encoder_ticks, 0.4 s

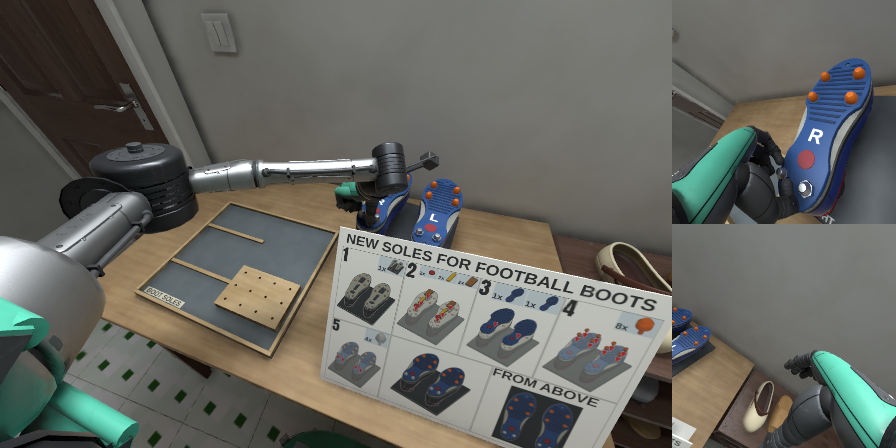R joints -2 128 37 88 117 -77 21, 481 -336 550, 0 0 -100, 100 0 0, 96, tips 15 -12 123, 21 106 124, 4 106 125, -13 107 122, -28 104 102. L joints 84 32 -89 94 43 -96 108, 563 140 134, 1 0 -100, -70 -72 -1, 9, tips 18 -29 107, 18 -64 108, 6 -43 74, -10 -40 66, -22 -39 60. Torso joints 259. Base. Head 20 39. Camera 128 28 555, 66 27 -70, 34 -94 -4
2027,3506,2465,3053,3381,1169,2283,96,15,-12,123,21,106,124,4,106,125,-13,107,122,-28,104,102,3000,2414,1037,3116,2541,953,3271,9,18,-29,107,18,-64,108,6,-43,74,-10,-40,66,-22,-39,60,259,0,0,2048,2276,2492

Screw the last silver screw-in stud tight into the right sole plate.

2026,3505,2465,3052,3381,1169,2282,96,15,-12,123,21,106,124,4,106,125,-13,107,122,-28,104,102,2998,2403,1042,3103,2549,936,3285,3,17,-33,107,19,-57,108,6,-43,74,-10,-40,65,-22,-39,60,259,0,0,2048,2276,2492
